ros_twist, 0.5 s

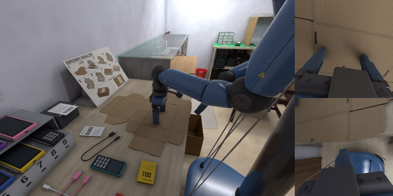R 252 -94 809, 48 38 -79, 20 -93 -32, 0. L 429 37 835, 0 0 -100, 0 -100 0, 94. Base. Camera 266 567 1266, 34 -79 -51, -93 -37 -3

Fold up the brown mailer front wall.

right_twist: {linear: {x: 0.000, y: 0.000, z: -0.001}, angular: {x: 0.00, y: 0.00, z: 0.00}}
right_gripper: {position: 0.000}
left_twist: {linear: {x: -0.003, y: -0.001, z: 0.000}, angular: {x: 0.00, y: 0.00, z: 0.00}}
left_gripper: {position: 0.094}
cmd_vel: {linear: {x: 0.000, y: 0.000}, angular: {z: 0.000}}
